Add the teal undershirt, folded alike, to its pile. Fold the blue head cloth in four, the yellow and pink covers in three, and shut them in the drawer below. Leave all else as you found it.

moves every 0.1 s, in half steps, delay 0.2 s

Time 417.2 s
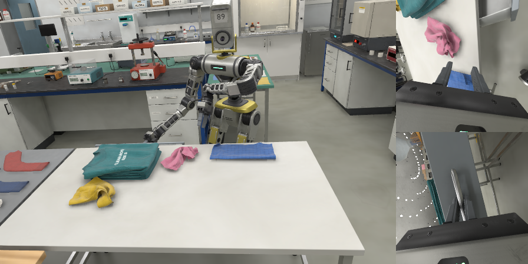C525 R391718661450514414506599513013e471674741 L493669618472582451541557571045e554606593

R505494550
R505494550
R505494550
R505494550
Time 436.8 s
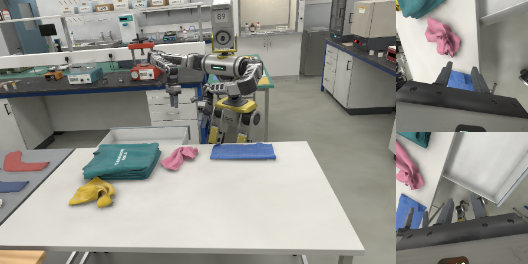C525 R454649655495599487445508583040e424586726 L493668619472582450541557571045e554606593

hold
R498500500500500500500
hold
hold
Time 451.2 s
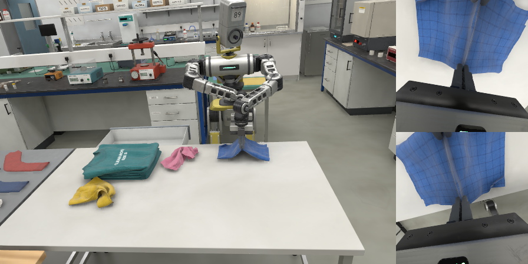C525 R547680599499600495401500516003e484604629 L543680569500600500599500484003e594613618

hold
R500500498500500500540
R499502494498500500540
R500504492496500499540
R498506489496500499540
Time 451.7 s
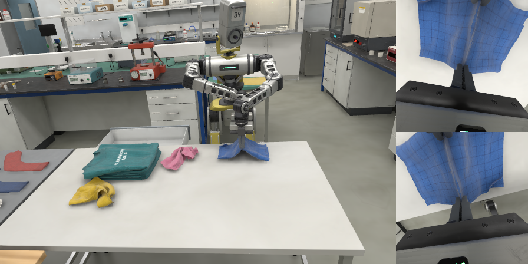C525 R547679599499600495401500516018e484604629 L543679569500600500599500484003e594613618

R500510492496500501540
R500514492496500501540
R501518494498500500540e508500500
R499522494498500500529e508502500
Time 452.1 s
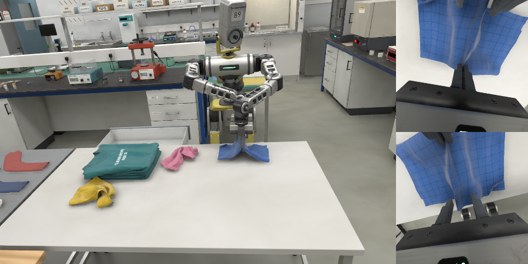C525 R547681597498600492401500516045e484605629 L543679569500600500599500484003e594613618

R499526494496500501511e508510500
R500528498e504518501
R500526498498500500500
R500520498498500500500
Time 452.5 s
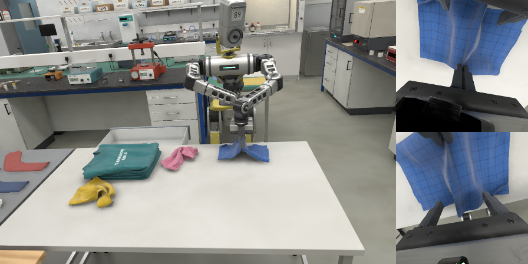C525 R547686596498599489401500516094e486606629 L543680569500600500599500484003e594613618

R500514500
R500508500
hold
hold
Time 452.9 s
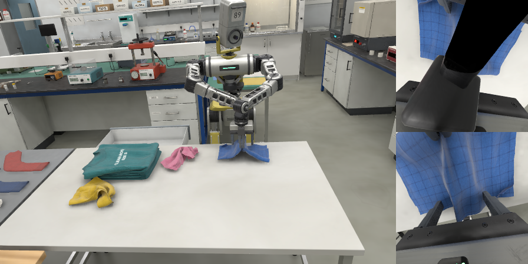C525 R547690596498599489401500516094e486609629 L543679569500600500599500484003e594613618

hold
R499498494498500500492
R498496489496500501476
R498496487
R498498487498500502500
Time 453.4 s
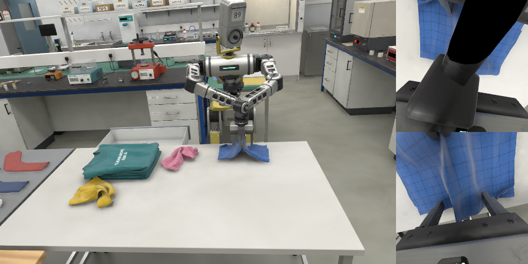C525 R547690595498599488401500516086e487609629 L543679569500600500599500484003e594613618

R500504492498500500500
R501510496498500500497
R500516500
R500518500
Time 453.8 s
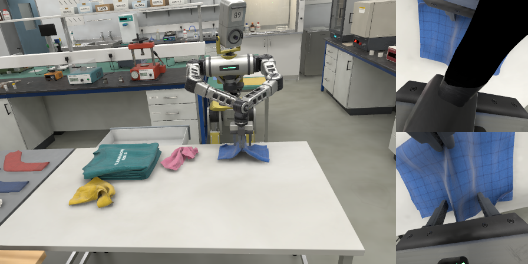C525 R547690593498599486401500516070e487609629 L543679569500600500599500484003e594613618

R500516500
R500512500
R500508500
hold
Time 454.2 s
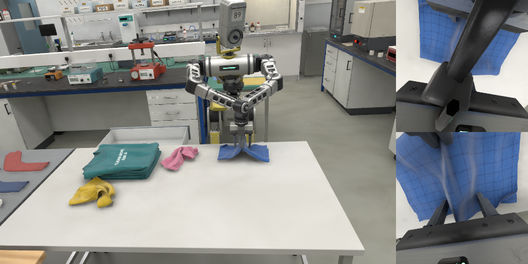C525 R547693593498599485401500516067e488612629 L543679569500600500599500484003e594613618

hold
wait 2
R500502500
R500504500
R500504500
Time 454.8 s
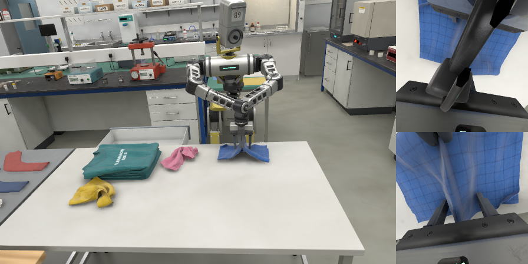C525 R547694593498599485401500516067e488612629 L543679569500600500599500484003e594613618

R500504500
hold
R500502500500500500490
R500504498
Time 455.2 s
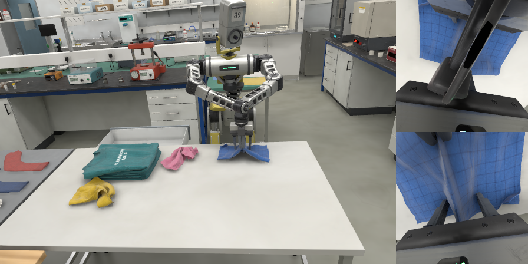C525 R547695593498599485401500516067e488613629 L543679569500600500599500484003e594613618

hold
hold
R498504500500500500490
R498504500500500500490
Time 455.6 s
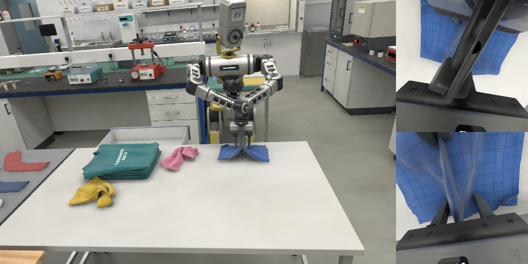C525 R547695592498599485401500516057e488613629 L543679569500600500599500484003e594613618

R498506500500500500503
hold
R500504500500500500492
R500506500500500500490
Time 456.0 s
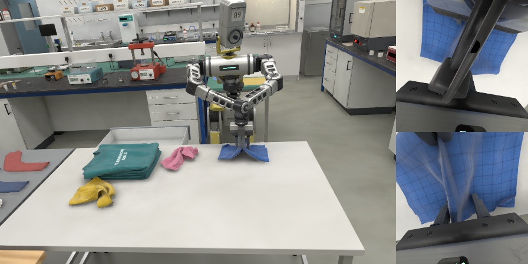C525 R547695592498599485401500516050e488613629 L543679569500600500599500484003e594613618

R500506500500500500503
hold
R498506502502500500490
R498506502502500500490
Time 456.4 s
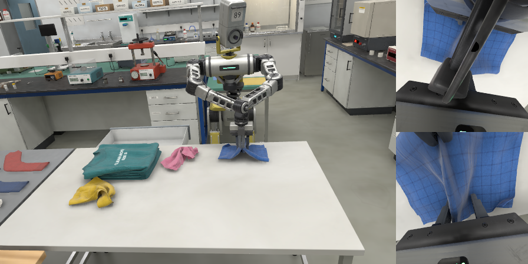C525 R547695592498599485401501516042e488613629 L543679569500600500599500484003e594613618

hold
hold
R500506500500500502490
R500506500500500502490
hold
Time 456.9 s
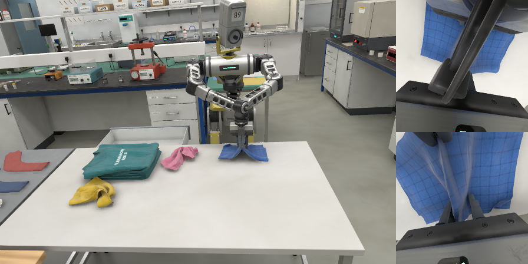C525 R547695592498599486401500516032e488613629 L543679569500600500599500484003e594613618

R498506502500500500503
R498504502500500500490
R498506500500500500490
hold
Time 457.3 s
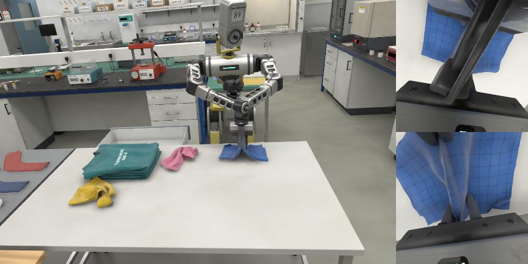C525 R547695592498599485401500516025e488613629 L543679569500600500599500484003e594613618

hold
R500506500500500500493
hold
hold
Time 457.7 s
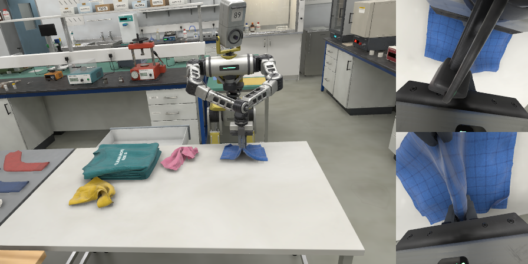C525 R547695592498599485401500516015e488613629 L543679569500600500599500484003e594613618

hold
R498506500502500500495
hold
hold
hold
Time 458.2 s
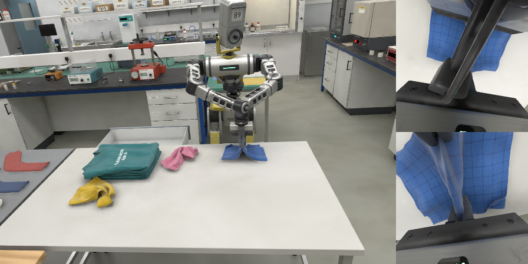C525 R547695592498599486401501516006e488613629 L543679569500600500599500484003e594613618

R498508502
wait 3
R498498502 L500498498
R497488504 L500494498
R499472506502502500500 L500488500
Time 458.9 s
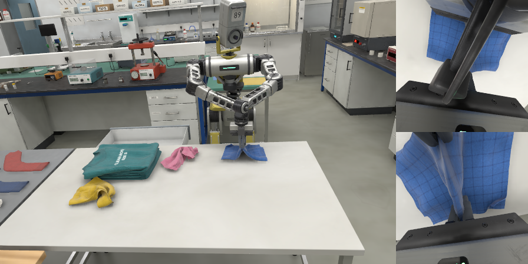C525 R547695592498599486401501516006e488613629 L543679569500600500599500484003e594613618

R500460508 L500482500
R501456506502500500500 L500480500
R499456504 L500478500
R499456504502500500500 L500474500
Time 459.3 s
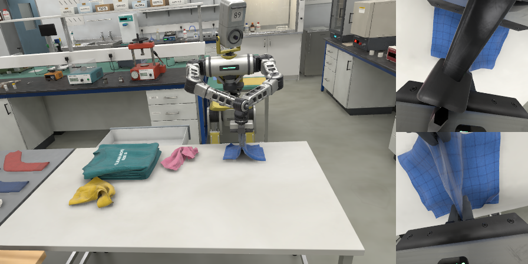C525 R547687594498599487401500516005e486609629 L543676569500600500599500484003e595611618

R500454502502500500500 L498472500e500478498
R502456502 L500470500
R502456500502500500500e500470500 L500468500e502490498
R500456500 L500466500e500482498
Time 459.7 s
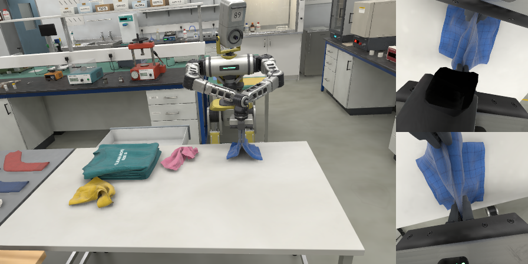C525 R547679594498599488401500516005e485605629 L543671569500600500599500484003e595608618

R500456500 L500462500
R500456502 L500456500
R500456502 L500456500
R500456500502500500500 L500454500
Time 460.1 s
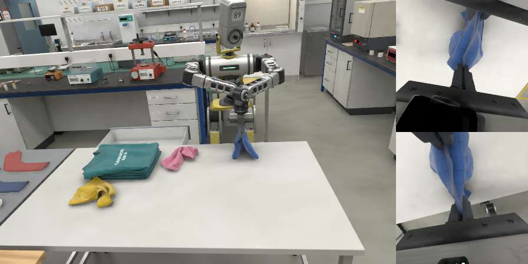C525 R547670594498599489401499516005e484599629 L543663569500600500599500484003e596604618

R500458500 L500452500
R500462500 L500452500
R500466500 L500458500
R500474500 L500468500
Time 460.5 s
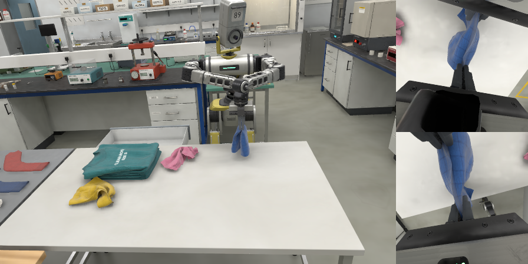C525 R547660595497599490401499516005e483595629 L543653569500600500599500484003e596599618

R500482500 L498478500
L498488500
R500498500 L500496500
R500500500
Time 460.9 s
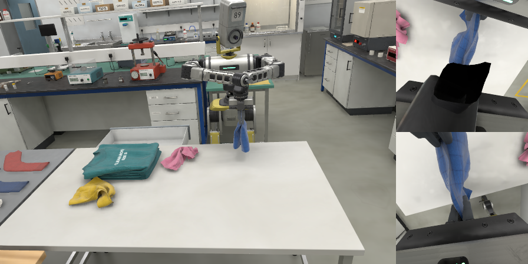C525 R547655595498599490401499516005e483592630 L543646569500600500599500484003e595596618

hold
hold
hold
hold
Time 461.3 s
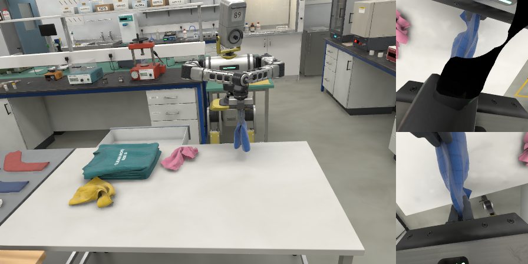C525 R547655595498599490401499516005e483592630 L543646569500600500599500484003e595596618

hold
hold
hold
R496498501500494500500 L500498500500492500500
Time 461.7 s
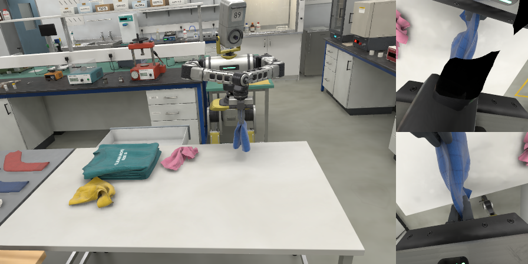C525 R547655595497599490401499516005e483592630 L543646569500600500599500484003e595596618

R490494500500486500500 L502496500500484502500
R482492500500476502500e483490503 L504494501500476502500
R476490499501468504500e479490504 L506494499500468502500
R476490499502466502500e477494504 L506494499499466504500
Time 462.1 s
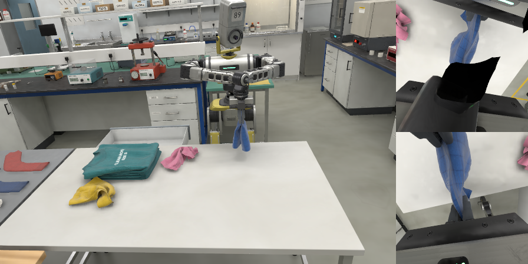C525 R545654595498599489400499509005e481592630 L543646569499600500600501491003e596596618

R476490497500466502500e477496504 L506494499499466504500
R476492495499466504500e479496504 L506494501499466504500
R474492495499466504500e479496504 L506492501499466504500
R475494493499464504500 L506492499499466504500
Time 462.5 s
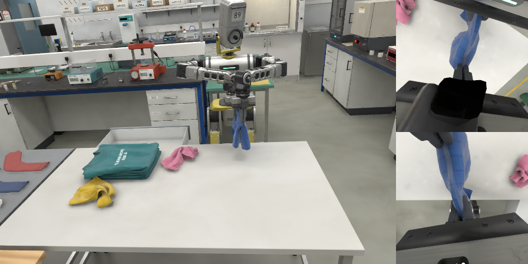C525 R540652594499599489401497484005e476590631 L544644569497600499599503516003e598595618

R476494489499464504500 L506494499499466504500e512490500
R478494488499466504500 L506494499499464504500
R478494486499466504500 L506492501499464504500
R479494484497466504500 L506494501498466502500
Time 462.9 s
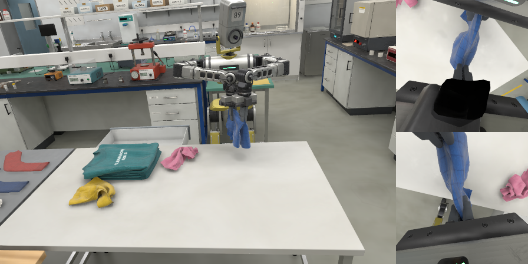C525 R535651592499599488409494460005e472590632 L546643569495600497591506541003e602594618

R479494482498466502500 L506494499498466502500
R481492480498464502500 L506494499498466502500
R484492479497464504500 L506492501497466504500
R484494477497466504500 L506494501497466504500
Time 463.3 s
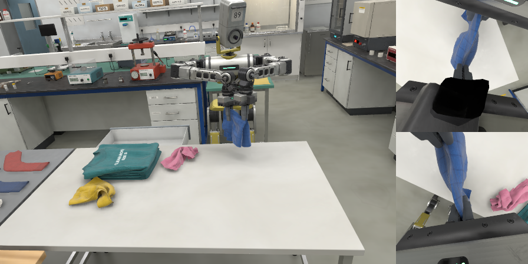C525 R530650589500599487422492438005e468590633 L547641569494600494577508563003e605593619

R487494475497466504500 L506494499497466504500
R489494473498466502500e498496502 L506494499498466502500
R490492476496466501500 L506492499498466502500
R490492476496468501500 L506494499498468502500
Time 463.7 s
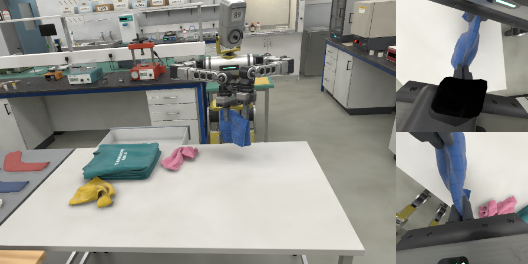C525 R527648584502599485440489421005e467591633 L548640569493599491559511580003e608593619

R492494476498472502500 L504496501498474502500e506488503
R495496483498480502500 L504496501498480500500
R498498489498486502500 L502496500500486500500
R499498494 L500498500500492500500
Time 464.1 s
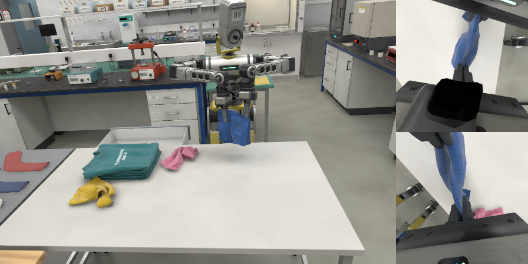C525 R525647578504599484459487410005e467591633 L549639569495599488541513590003e609591619

R500500498500496500500
hold
hold
hold
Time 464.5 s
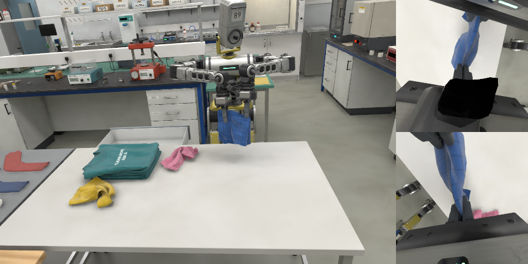C525 R525647577504599483463486408005e467591633 L549639569496599487536513592003e609590620

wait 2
B500500498
B500500492
B500500481
L500500500 B500500469
R498500500500500500500 L498500500 B500500458
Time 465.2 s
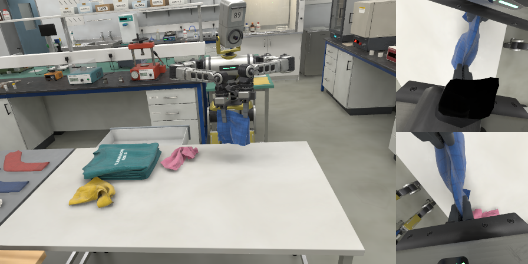C525 R523647578504599483462486409005e466591633 L547639569495599487537513592003e608590619

B500500448
R498500500 B500500439
R498500502 L498500502 B500500432
B500500426
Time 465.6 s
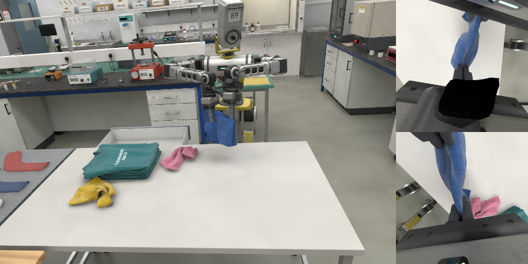C525 R505647582502599483450486415005e458591643 L528639570494599488549513586003e597590612

B500500423
L498498500500502502500 B500500422
R500498500500502500500 B500500422
L500500500 B500500424
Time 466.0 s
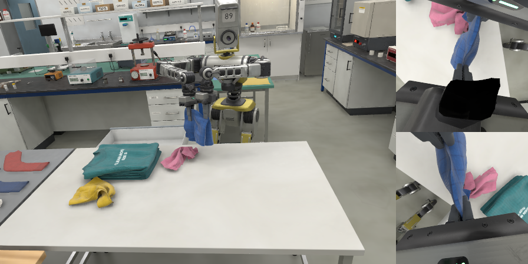C525 R478647594498599483432486428005e445591664 L497639577491599490567513573003e574590603

B500500429
R500500500 B500500435
L502500498 B500500442
B500500451
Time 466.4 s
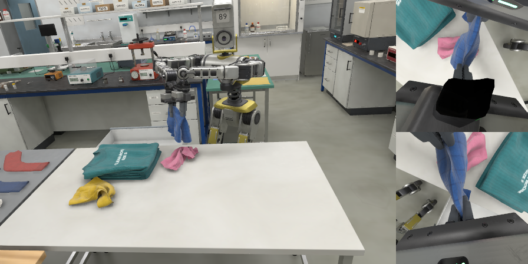C525 R453647612494599484418486445005e437591687 L468639591489599492582514556003e549590599

R502500498 B500500462
L502500498 B500500473
L502500498500500500500 B500500485
R500500498 L502500498 B501500493
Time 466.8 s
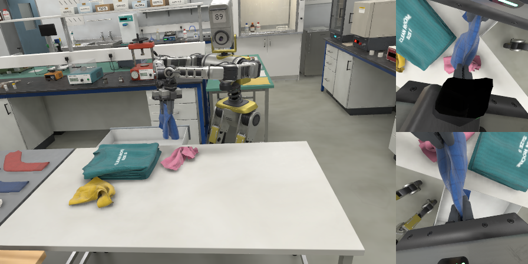C525 R441647625492599485411486457005e435591704 L453639602488599494589514544003e533590599

B503500489
B506500475
R498500502 B510500459
L497500504 B513499447
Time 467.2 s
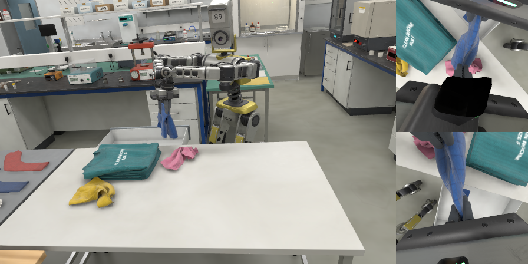C525 R438647628491599485409486460005e435591707 L449638605487599494590514541003e528590599

R498500502 B516499437
L498500502 B517499431
L498500502 B518499427
R500500502 B518499427
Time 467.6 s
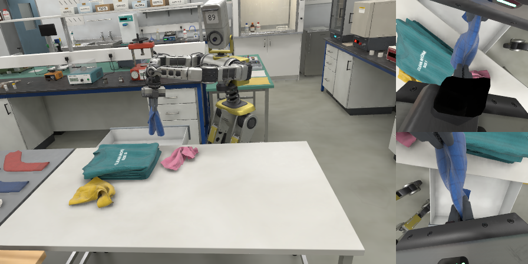C525 R420647644489599487404486476005e431591720 L428638619487599497596514525003e508590600

B517499429
R500500500 B516499435
B514499443
B511499454
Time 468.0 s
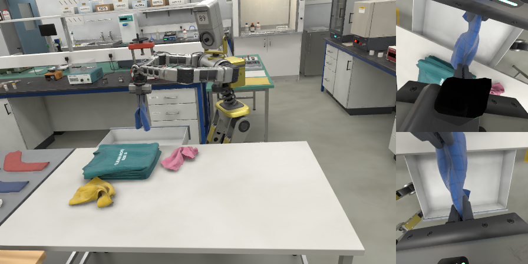C525 R401647670486599490401486499005e430592745 L402639645486599500599514502003e472590609

B508499467
R502498498 L502498498 B504500482
R501500496
L501500494
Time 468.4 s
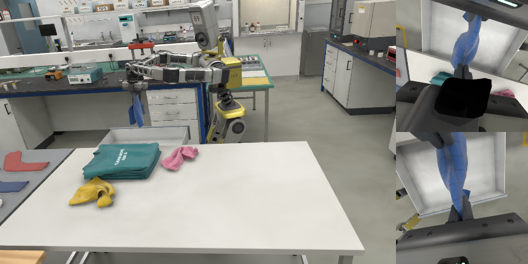C525 R395647683485599491401486509005e431592754 L393639657486599501599514492003e460590614

hold
R500500500
hold
hold
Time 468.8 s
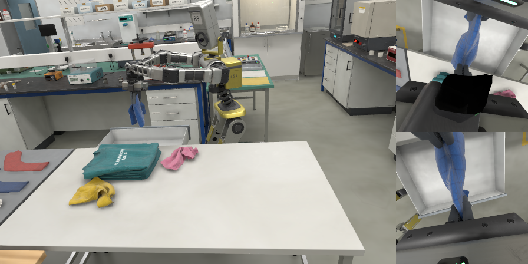C525 R395647683485599491401486510005e431592754 L394639657486599501599514492003e459590614

hold
hold
hold
hold
